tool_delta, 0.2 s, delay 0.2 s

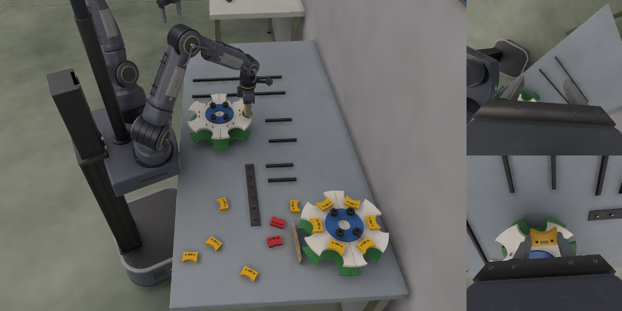R 50 1045 1224, 0 100 -1, 6 -1 -100, 50. L -293 814 1608, 0 100 0, 65 0 76, 81. Base. Camera 2036, -1 74 67, 100 1 0

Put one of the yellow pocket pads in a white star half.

R473468514501499501488 L500500500500500500500 B500500500
